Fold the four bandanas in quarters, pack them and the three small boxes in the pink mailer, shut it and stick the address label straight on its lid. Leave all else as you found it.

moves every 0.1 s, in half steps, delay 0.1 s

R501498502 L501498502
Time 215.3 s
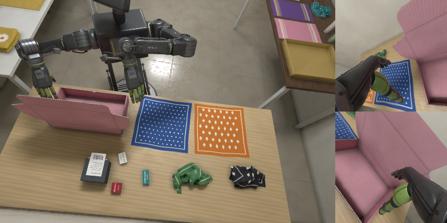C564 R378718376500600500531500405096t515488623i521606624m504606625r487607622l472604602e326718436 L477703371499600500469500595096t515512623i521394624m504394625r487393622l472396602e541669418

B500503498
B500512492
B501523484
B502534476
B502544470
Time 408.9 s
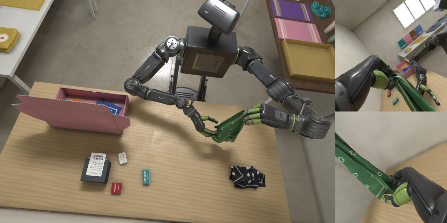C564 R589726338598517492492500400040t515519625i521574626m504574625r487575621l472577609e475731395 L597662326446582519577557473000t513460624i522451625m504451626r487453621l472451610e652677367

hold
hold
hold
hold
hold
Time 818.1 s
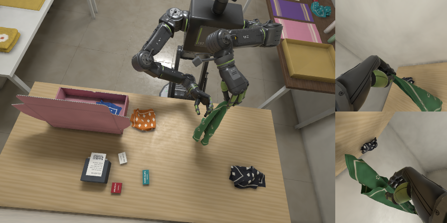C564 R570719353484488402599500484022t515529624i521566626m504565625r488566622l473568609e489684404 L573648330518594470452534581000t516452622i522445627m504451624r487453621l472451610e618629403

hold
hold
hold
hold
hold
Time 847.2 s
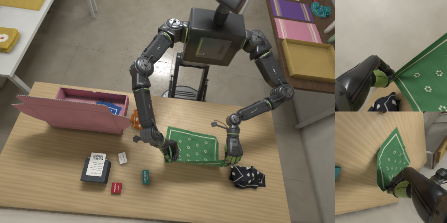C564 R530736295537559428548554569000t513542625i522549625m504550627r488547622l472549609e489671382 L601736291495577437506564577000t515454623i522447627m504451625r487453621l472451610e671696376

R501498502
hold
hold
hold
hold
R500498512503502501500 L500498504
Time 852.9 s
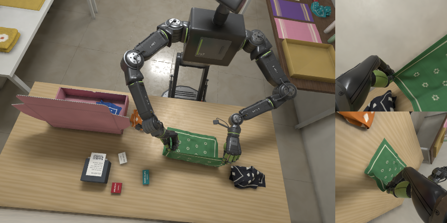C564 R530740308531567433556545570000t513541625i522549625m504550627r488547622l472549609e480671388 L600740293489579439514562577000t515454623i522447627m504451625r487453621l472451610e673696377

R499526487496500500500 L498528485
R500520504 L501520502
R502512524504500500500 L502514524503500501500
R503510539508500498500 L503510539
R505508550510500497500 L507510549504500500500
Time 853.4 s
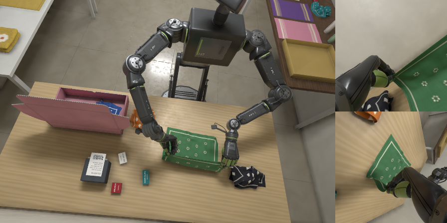C564 R530746308531567432556545570000t513541625i522549625m504550627r488547622l472549609e479674389 L600746292489578439514562577000t515454623i522447626m504451625r487453621l472451610e672700378

R505510554511500499500 L506510552506500499500e519498510
R505510550509500500500 L505510550e517498509
R505512545506500499500 L505512545502500499500e515504510
R504514544e486492512 L504516544
R505516543e484494516 L504514541
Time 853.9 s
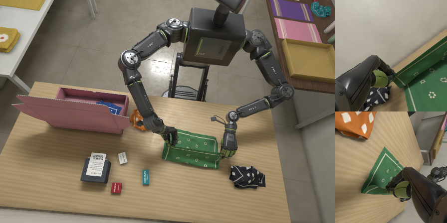C564 R531749320531571437556539573000t513541625i522549625m504550627r488547622l472549609e474673392 L601750304490580441514560579000t515454623i522447627m504451625r487453621l472451610e677700381

R504514541e482502517 L504516541498500501500
R505516543e484502516 L504518541
R503518542e488502511 L504518541
R504518541e490500510 L503516539498500501500
R503518539 L503518539
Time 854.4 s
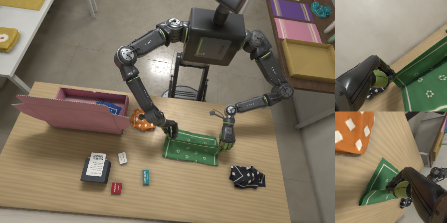C564 R532755333531571437557539573000t513541625i522549625m504550627r488547622l472549609e469672398 L602755316489580440514561578000t515454623i522447627m504451625r487453621l472451610e680705385

R505518538 L503520539497500502500
R504520541497500499500e485510515 L503522539494502501500
R504522541494500501500e481518520 L504524537494500501500
R505524538492500502500 L503524537494500501500
R504524537494500501500e487516514 L502524536494500501500
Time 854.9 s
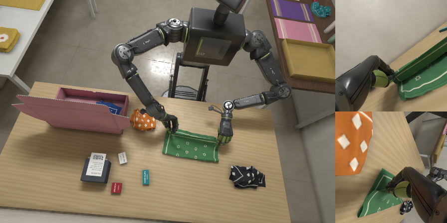C564 R533761343531570435557541571000t513541625i522549625m504550627r488547622l472549609e465674402 L603761326489577437514564576000t515454623i522447626m504451625r487453621l472451610e681711389

R502518529496500500500e489514513 L504520528494500501500
R502512520496498500500e491512509 L502514520
R504504511 L501506511498500501500
R502498503
hold
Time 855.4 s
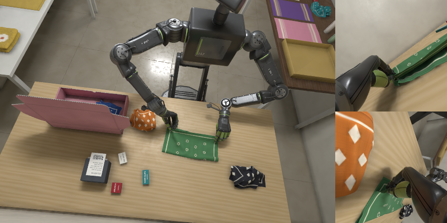C564 R534765348531567433556544570000t513541625i522549625m504550627r488547622l472549609e463676404 L604765331488574434513567573000t515454623i522447626m504451625r487453621l472451610e681714391

hold
L501498502
hold
Rt503518494i498492497m500495497r500503500l500503500 Lt502490496i498510496m500501499r500497501l499498500
Rt502503498i499504500m500506499r500507500l498511501 Lt501503499i499498499m500492500r500492500l498490501
Rt502487499i499515501m500515499r499518501l499517501 Lt500517501i499487499m500482501r499482501l498482501
Rt502485499i500519500m501517499r500518500l500517500 Lt501519502i499484500m500486501r499478501l500481500
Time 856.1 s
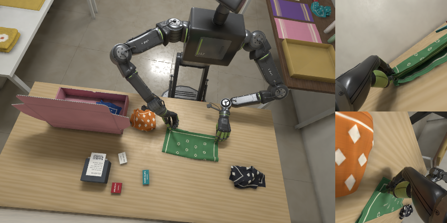C564 R534765348531567433556544570000t512541625i522550626m503554626r488552622l471555610e463676404 L604765331488574434513567573000t515455623i522444626m504447625r487448622l471445610e681714391

Rt502482499i499518498m501514499l501510499 Lt500520501i499486499m500487500r500486500l501489499
Rt500491500i500510499m500507500r500507499l501506499 Lt500510500i500494499r501494499l501494499
Ri500503500m500502500l501504499 Lt500504500i500499499m500496500r501499499l501497499
Rr500502500 Lm500499500
hold
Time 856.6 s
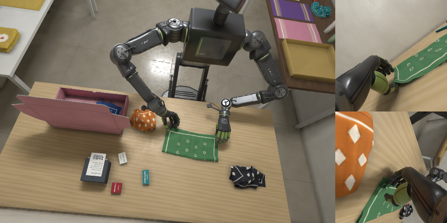C564 R534765348531567433556544570031t515524625i521570625m504570625r487569621l472571609e463676404 L604765331488574434513567573031t515476624i521430625m504430625r487431622l472429609e682714391

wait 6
R501500502
hold
hold
hold
R494492510e491504509 L508494510
R484488520e480506530 L516490516
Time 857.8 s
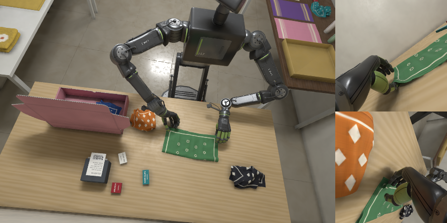C564 R534765348531567433556544570030t515524625i521569625m504569625r487570622l473572609e462677405 L604765332488574434513567573031t515476624i521430625m504430625r488430622l472428609e682714392

R478480526500502500500e473504538 L523484524
R474474528502502499500 L524478526502502499500
R478468522508506498500 L524474523510510497500
R482464517512510498500 L525470520518516495500
R486460512514512497500 L526466518521518493500
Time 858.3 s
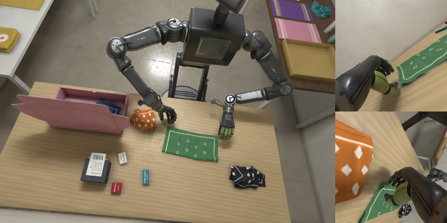C564 R527759355529570434559541570030t515524625i521569625m504569625r487570622l473572609e456675415 L610760338486578439518563576031t515476624i521431625m504430625r488430621l472428609e692706396

R488456511516512496500 L523462517521518493500
R489452509516512496500 L519458514521518493500
R490452506514512497500 L518456513521516493500e533436518
R495460503510508497500 L514462508516514496500e524446514
R499470503508506498500 L509472504511510499500
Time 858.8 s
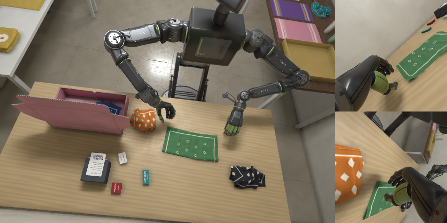C564 R524747357525577442567529568030t515524625i521569625m504569625r487570622l473572609e454671420 L615750342483589458534546582030t515476624i521431625m504430625r488430621l472428609e701690402

R501484502 L504486503506504499500
R500494500
hold
L501498502
hold
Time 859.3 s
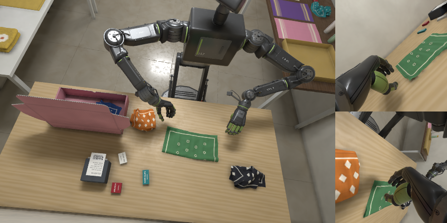C564 R524744357525579443569527568030t515524625i521569625m504569625r487570622l473572609e454671420 L616748342483591462537542583030t515476624i521431625m504430625r488430621l472428609e702688402

Le502514508
Le504526516
L499498503e503534519
Le503534519
Le502534520
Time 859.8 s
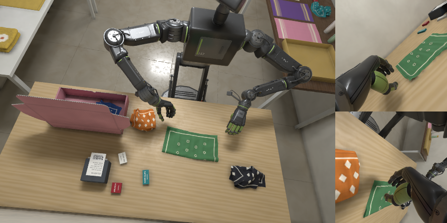C564 R524745357525579443569527568030t515524625i521569625m504569625r487570622l473572609e454671420 L616748342483591462537542583030t515476624i521431625m504430625r488430621l472428609e703693405

Le502530520
Le501530518
Le499532519
Le497534520
Le496536521
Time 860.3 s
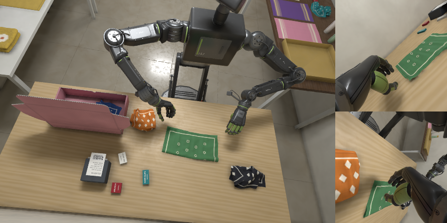C564 R524744357525579443569527568030t515524625i521569625m504569625r487570622l473572609e454671420 L616748342483591462537542583030t515476624i521431625m504430625r488430621l472428609e703703411

Le496534521
R504496500499500498500t500495500i500506500m500505500r500506500l500506500 L500498500t500506500i500494500m500494500r500494500l500494500e494532517
R525486491498502488500t500490500i500510500m500510500r500510500l500508500 L500494496502506499500t500510500i500490500m500490500r500490500l501492500e497512506
R547476481499504478500r500509500l500507500 L499490489503512498500l501492500e502490492
R556470473498508471500l500505500 L497484483504518495500l500495500
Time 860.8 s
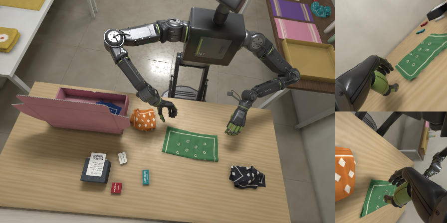C564 R527743355529576442571523567044t515518625i521576625m504576625r487577622l473578609e454671419 L615747342482591463540541582044t515483624i521423625m504423625r487423622l473422609e702709415

R560466469496510468500 L496484480508522493500
R557464466494512469500 L495482478508524493500
R549466464495514471500 L494482481508524493500
R543466462496516472500 L494484481508524493500
R539468460496518477500 L493484479508524493500
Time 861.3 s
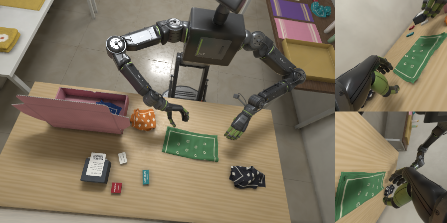C564 R544732344542564436583501556050t515514625i521579625m504579625r487580622l473581609e457677413 L614743335481595475561531573050t515486624i521421625m504420625r487420621l472419609e701700406

R533472456497520479500 L492486477508524493500
R529474457497520479500 L492488477508524493500
R525478454498524480500 L491490480507524492500
R521482452500526484500 L489490481507524492500
R519486453504528486500 L488492479508526493500
